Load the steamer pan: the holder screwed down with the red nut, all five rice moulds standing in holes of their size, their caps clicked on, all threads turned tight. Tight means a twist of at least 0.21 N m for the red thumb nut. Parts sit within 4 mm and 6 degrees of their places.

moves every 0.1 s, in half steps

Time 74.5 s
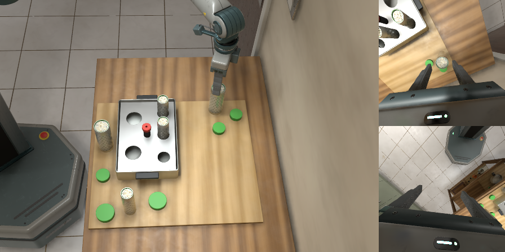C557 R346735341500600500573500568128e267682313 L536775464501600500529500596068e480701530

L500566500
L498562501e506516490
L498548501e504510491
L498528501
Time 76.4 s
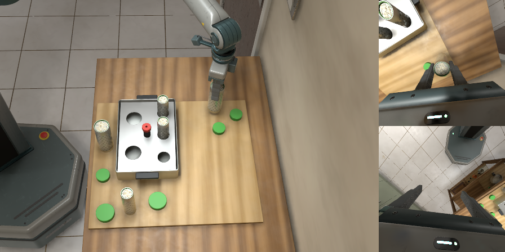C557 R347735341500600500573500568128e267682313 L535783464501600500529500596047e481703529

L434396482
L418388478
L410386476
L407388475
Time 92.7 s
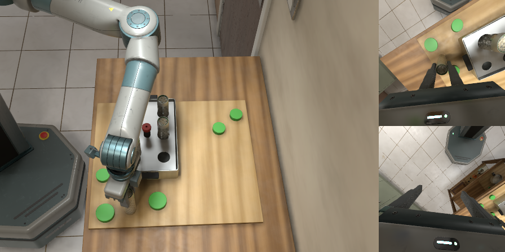C557 R346735341500600500573500568128e267682313 L469787372501600500529499596035e477705456

L504452511e502468508
L514418524
L521400541
L528392553
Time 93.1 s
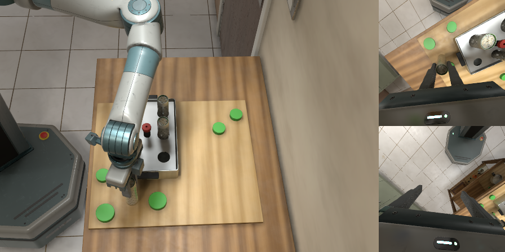C557 R346735341500600500573500568128e267682313 L472774376501600500529500596035e478698459

L534400563
L543426575
L553454587500500500500
L561476601
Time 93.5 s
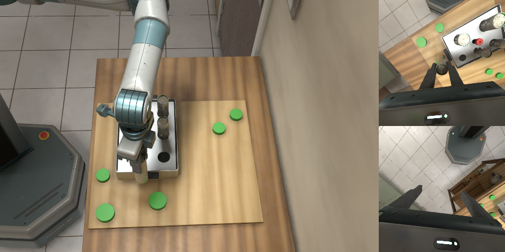C557 R346735341500600500573500568128e267682313 L479763388501600500529500596035e482692472

L565490610
L563498609
L558506601e509506587
L544516576e505508564
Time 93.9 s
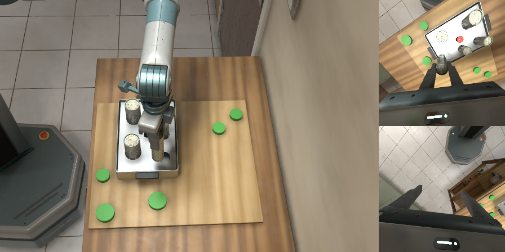C557 R346735341500600500573500568128e267682313 L490763406501600500529500596035e484693490

L530524552
L515520526
hold
hold
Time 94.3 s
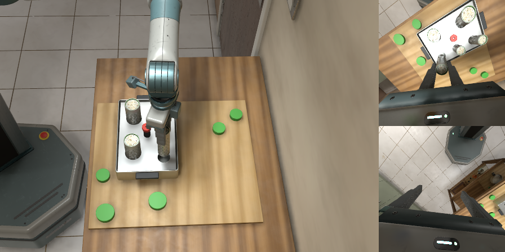C557 R346735341500600500573500568128e267682313 L493766410501600500529500596035e485694495

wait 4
L497496502
hold
hold
hold
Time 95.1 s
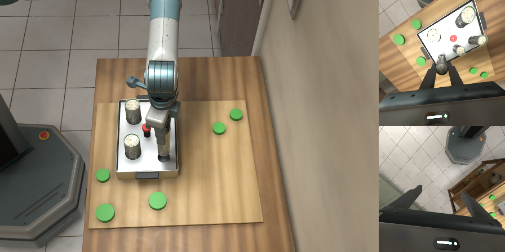C557 R346735341500600500573500568128e267682313 L493766410501600500529500596035e485694495

L498514501
L498530501
L498542501
L498546501
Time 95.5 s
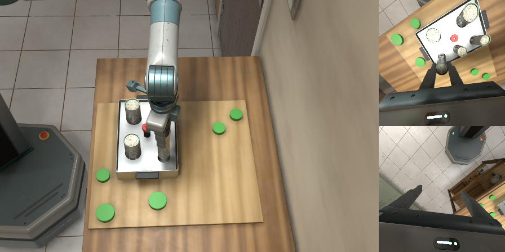C557 R346735341500600500573500568128e267682313 L493771410501600500529500596035e485696495

L498542501
L498540501
L499546503
L498552501
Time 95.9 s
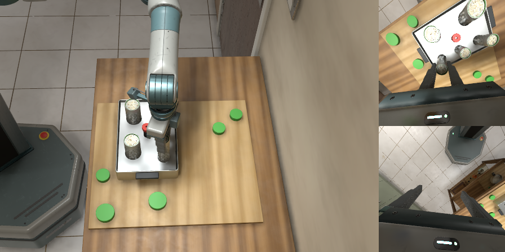C557 R346735341500600500573500568128e267682313 L493779410501600500529500596035e485700495

L499550503
L498542501
L498526501
hold
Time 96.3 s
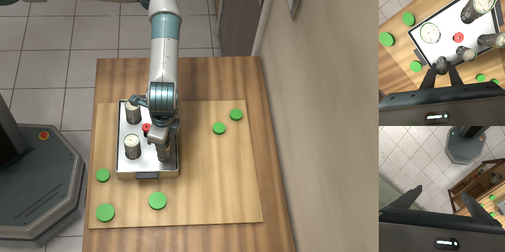C557 R346735341500600500573500568128e267682313 L493786410501600500529500596035e485704494

hold
hold
L498498501500500500515
hold
hold
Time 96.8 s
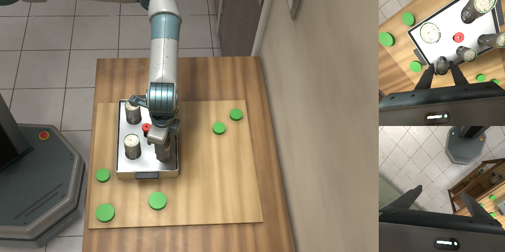C557 R346735341500600500573500568128e267682313 L493786410501600500529500596050e485704494

hold
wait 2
L499476503
Re503504498 L498452501e500474500
L494428497
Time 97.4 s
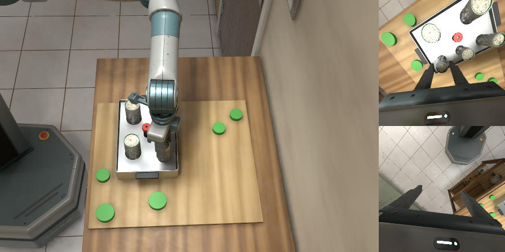C557 R346735341500600500573500568128e267682313 L493782410501600500529500596050e485703494

L485422490
L467436471
L447460452500500500500
L427484429
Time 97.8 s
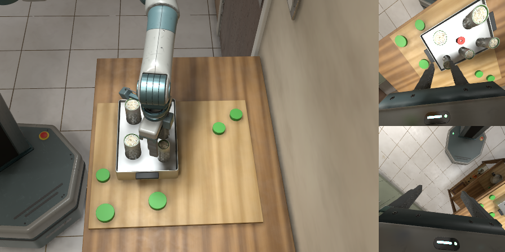C557 R346735341500600500573500568128e267682313 L489773406501600500529500596050e485697491

L415504417500500500511
L411526413e487508401
L412544415500500500519e483516399
L413556416
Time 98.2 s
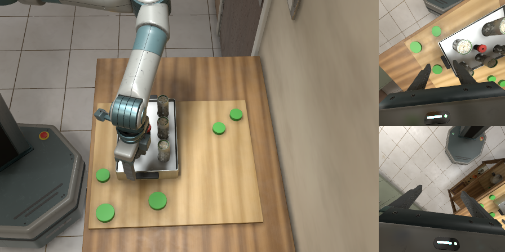C557 R346735341500600500573500568128e267682313 L473777390501600500529499596073e483698476

L415562417
L415564417
L418564418
L423566426
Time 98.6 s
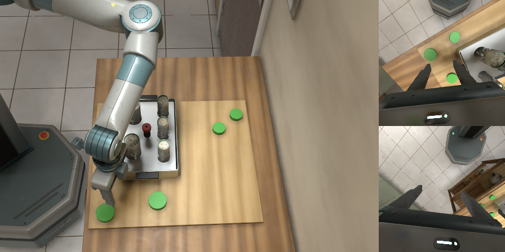C557 R346735341500600500573500568128e267682313 L459788376501600501529499596073e478704459

L434566437498500501503
L455564457
L473556476
L489536493497500499500
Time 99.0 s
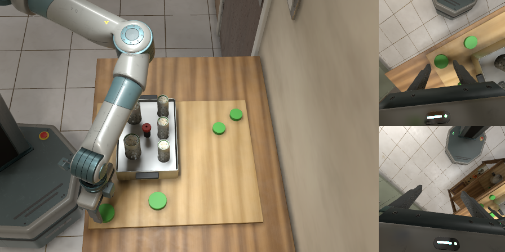C557 R346735341500600500573500568128e267682313 L451798368501600501529499596073e473711448

L496518500497500499503
hold
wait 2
L501498502
hold
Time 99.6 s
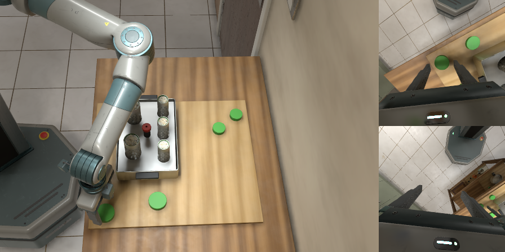C557 R346735341500600500573500568128e267682313 L451801368501600500529500596076e473713448

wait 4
L502498503
hold
hold
hold
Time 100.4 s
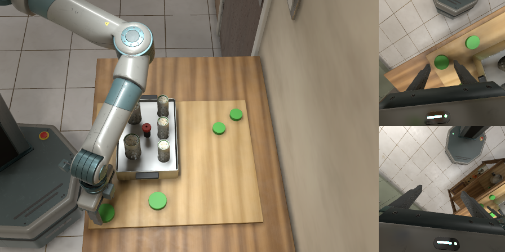C557 R346735341500600500573500568128e267682313 L451801368501600500529500596076e473713448

L499516503
L499534503
L499548503
L501546502
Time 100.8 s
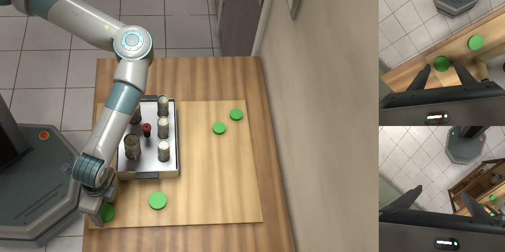C557 R346735341500600500573500568128e267682313 L451805368501600500529500596076e473715448

L499530503
hold
hold
L499500503500500500460
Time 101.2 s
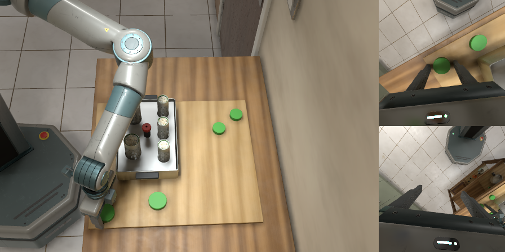C557 R346735341500600500573500568128e267682313 L451809368501600500529500596076e472718448

L501498502500500500460
L501498502500500500460
L501498502500500500490
L499498503500500500490
L499498503500500500490
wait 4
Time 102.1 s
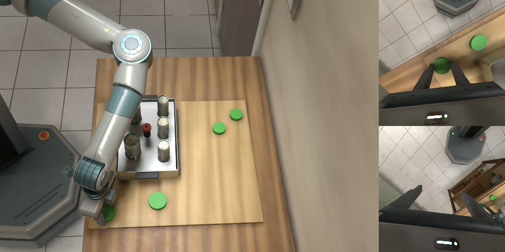C557 R346735341500600500573500568128e267682313 L451809368501600500529500596054e472718447

L503474510e505480504
L506448519
L514418540
L521402564
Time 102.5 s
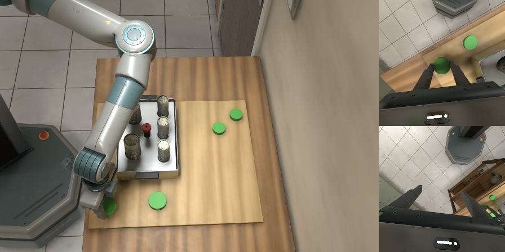C557 R346735341500600500573500568128e267682313 L452800372501600500529500596054e474713450

L529394583
L533392589
L535392593
L536396595
